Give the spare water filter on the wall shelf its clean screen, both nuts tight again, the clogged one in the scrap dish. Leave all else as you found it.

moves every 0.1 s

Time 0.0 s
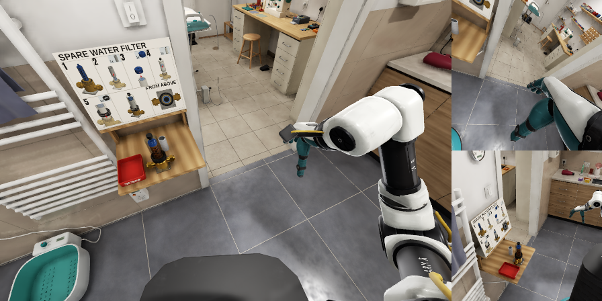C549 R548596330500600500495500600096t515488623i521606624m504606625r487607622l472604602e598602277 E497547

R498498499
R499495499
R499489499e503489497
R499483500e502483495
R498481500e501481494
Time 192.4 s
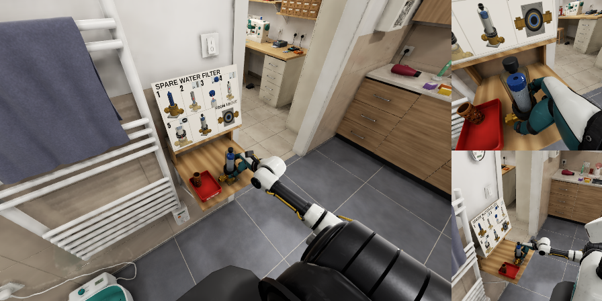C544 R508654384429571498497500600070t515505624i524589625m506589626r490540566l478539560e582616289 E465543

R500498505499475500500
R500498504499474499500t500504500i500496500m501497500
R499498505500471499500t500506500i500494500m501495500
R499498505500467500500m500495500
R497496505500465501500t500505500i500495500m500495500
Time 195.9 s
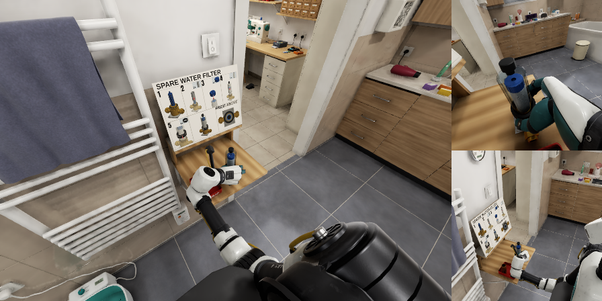C544 R508655383502571571600501496054t515511624i524580625m506580625r490542556l478541551e517632281 E465543

R493498501500542499500t502509500i499496500m500497500r500501500
R495498501499529499500t501502500i500499500m500499500r500501500
R497497501499516500500t500498500i500501500m500501500r500499500
Rt500496500i500503500m500503500r500499500
R499498499500502500500t501493500i500506500m500507500r500499501l500500501
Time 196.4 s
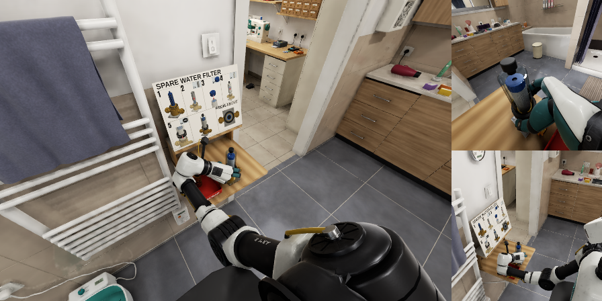C544 R508654383532571563589501454058t515509624i524582625m506582625r490542556l478541551e505622295 E465543

R499498499t501494500i500508500m500508500r500499504l500499503
Rt500497500i500505500m500505500
Rr500499507l501498505
Rl500500504
R500498498500497500500r500500504l500500502
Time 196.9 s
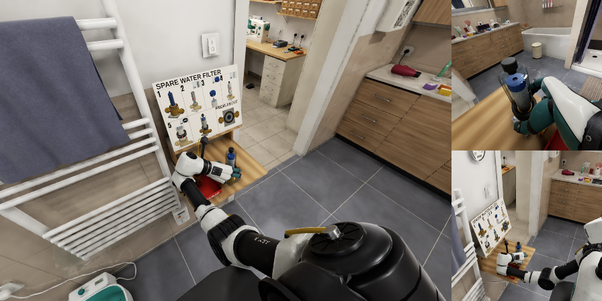C544 R508654383533571563588500453070t515504624i524589625m506589626r490540563l478539556e505622296 E465543

R501499498500488500500r500500502l500500502
R503499497500476500500r500500502
R505499497500464500500
R507498498500456500500l500500502
R508498499501449500500
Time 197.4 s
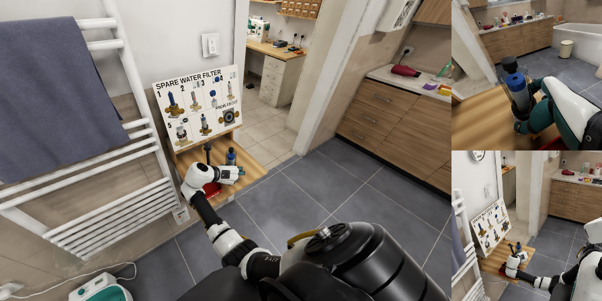C544 R508655383502572570600501497070t515504624i524589625m506589626r490540566l478539558e517632280 E465543

R508498501501445500500l501500501
R506498501501445500500
R505497503501449500500
R503497503501454500500
R502498504501458500500
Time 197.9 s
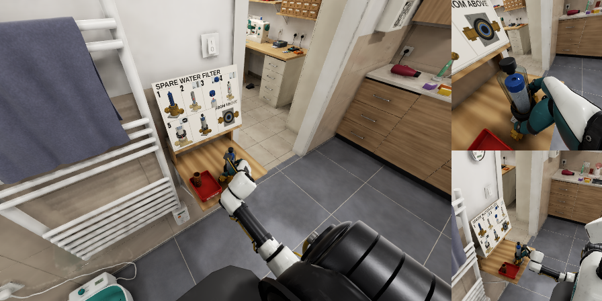C544 R509655384447571546565500576070t515504624i524589625m506589626r490540566l479539559e554634272 E465543

R501498504500461500500
R501498504500465500500
R501498504499469500500
R502499504499472500500
R502499504499474500500
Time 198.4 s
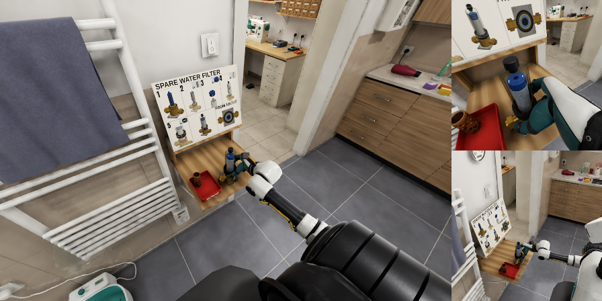C544 R508654383430571508511500599070t515504624i524589625m506589626r490540566l479539559e578620284 E465543

R501499505499475500500
R501499505499475500500
R500498505500475500500
R500498505500473500500t500505500i500495500m500495500
R499497505499469500500
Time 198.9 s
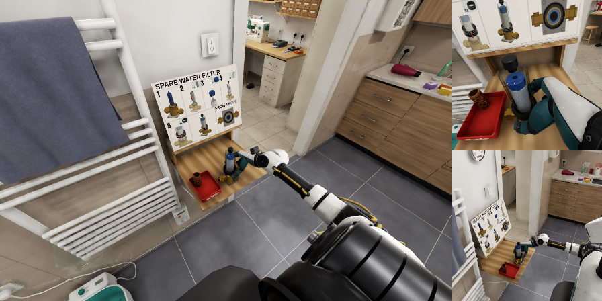C544 R508655384434571477468500595068t515505624i524588625m506588626r490540566l479539559e581611299 E465543

R498496505499465500500t500505500i500495500m500495500
R497496504500466500500t500504500i500495500m500495500
R496497502500469500500t500504500i500495500m500495500
R497497501500473500500t500499500i500495500m500495500
R497497499500481500500t500499500i500501500m500498500
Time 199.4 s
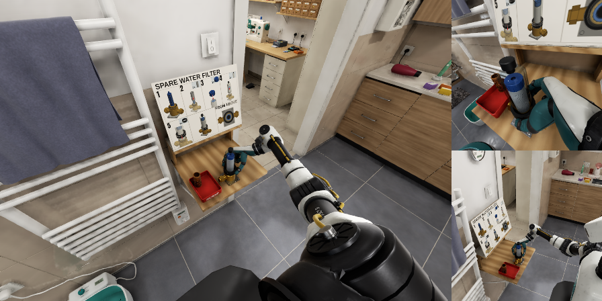C544 R508655385452571448426500568056t515510624i524582625m506581626r490540566l479539559e559607318 E465543

R498497498500489500500t500505500i500499500r500500499
Rt500511500i500497500m500498499r500500497l500500498
Rt500514499i500494500m500495499
R501498498500506499500t500512499r500500497l501500497
R501498498500513499500i499493500m500493499r500500497
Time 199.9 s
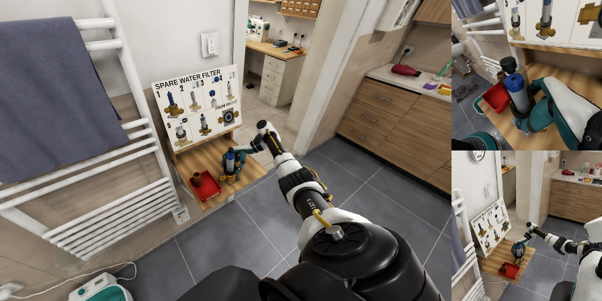C544 R508654385459570442418500557054t515512625i524581626m506581625r490540564l479539558e554605322 E465543

R503498497501522500500i499494499l501500498
R503498496501528500500t501512499r500500497l500500498
R503499495500531500500r500500497l500500498
R502499495500532500500
R502499494500532500500r500501497l500501498
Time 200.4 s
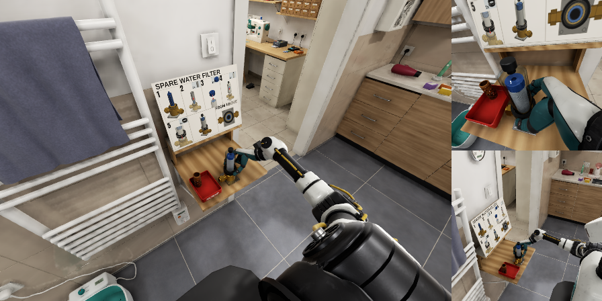C544 R508655385439571466453501588054t515511624i524581625m506580625r491540559l479539554e577610304 E465543

R501499494500531501500
R500499495500528501500
R499498495500526501500t501511499i499493500r499501499l500501498
R499498495500526500500
R499499496500526500500
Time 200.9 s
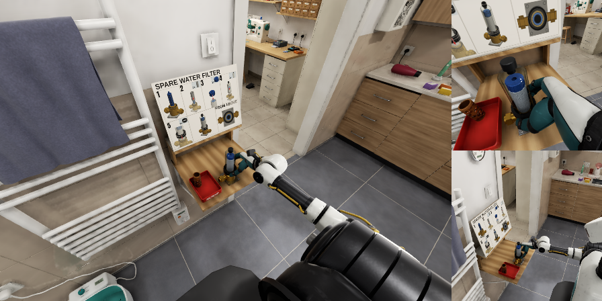C544 R509654384430571499499501600054t514512624i524582626m506581626r490541557l479541551e582616288 E465543

R499499496501526500500t503510499r500501499
R498499495501529500500
R498498495501531500500
R497498495500535500500
R496499496500539500500
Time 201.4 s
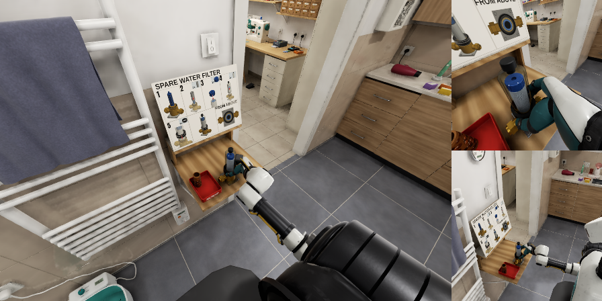C544 R509655383438571533547500588054t515512624i524581626m506581626r490542556l478541551e565630274 E465543

R495499496500543500500
R494499496500548500500
R493499496500553500500
R492499497500556499500
R491499499499556499500
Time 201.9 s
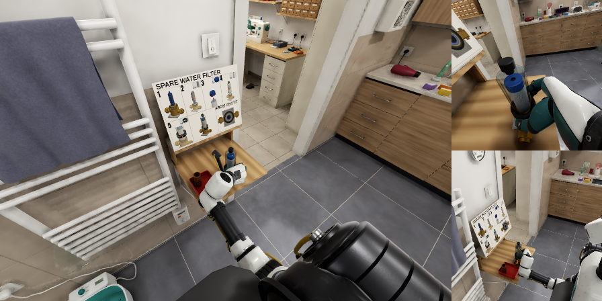C544 R509655383482571568597501525054t515511624i524580626m506580625r490542556l478541551e527635273 E465543

R491499500499552499500t502513499i499495499m500495499r500501500
R492498501500547500500t502512499l500501500
R494498501500537500500t501506500i500498500m500497500
R496497501500523499500t500499500i500500501m500499500r500499500l500499500
R498498500499505500500t501497500i500502500m500502500r500499500l500499500
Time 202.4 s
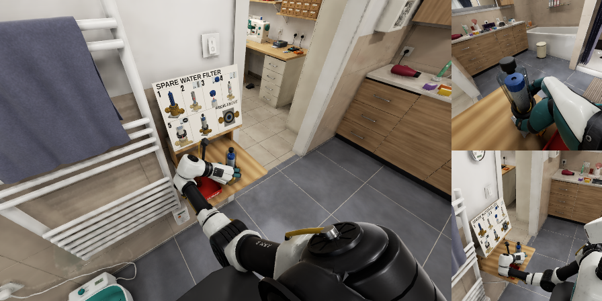C544 R508655383531570564590500457055t514511624i524582626m506581626r490543556l478542551e506623294 E465543

R501498499499489500500t501495500i500503500m500504500
R503498498500473500500t501492500i500508500m500508500r500499502l500500501
R505498497500461500500t500495500i500507500r500499504l501499503
R506498497500454500500t500498500i500504499m500504499l501498506
R507498499500448500500r500499506
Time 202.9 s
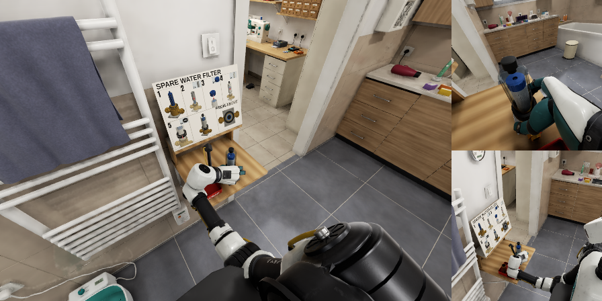C544 R508655383498571570600501502070t515504624i524589626m506590625r490541560l479540554e519633279 E465543

R507498501501446500500i500499500m500499500
R506497502501447500500r500500504l500500502
R505497503501450500500r500500502l500500502
R503498504501455500500r500500502
R502499504500459500500l500500502
